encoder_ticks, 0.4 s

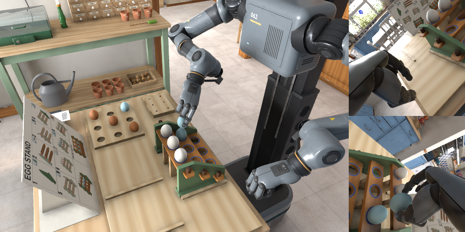R joints 45 43 -70 126 12 -65 34, 491 41 201, 39 -10 -92, 55 82 15, 23, tips 17 18 124, 26 71 125, 6 44 64, -13 42 57. L joints -41 73 13 130 59 -33 7, 431 389 155, 13 -3 -99, -94 32 -13, 10, tips 17 -27 123, 25 -64 125, 6 -44 75, -13 -40 66. Torso joints 740. Base. Camera 840 681 812, -34 -69 -63, -89 45 -2
2555,2532,1251,3483,2185,1305,2436,23,17,18,124,26,71,125,6,44,64,-13,42,57,1586,2874,2197,3527,2725,1674,2132,10,17,-27,123,25,-64,125,6,-44,75,-13,-40,66,740,0,0,2048

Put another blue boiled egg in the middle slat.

2548,2413,1188,3346,2101,1338,2471,8,19,29,122,25,60,122,6,44,64,-13,41,57,1585,2874,2198,3528,2724,1674,2133,10,18,-27,123,25,-65,125,6,-44,75,-13,-40,67,739,0,0,2048
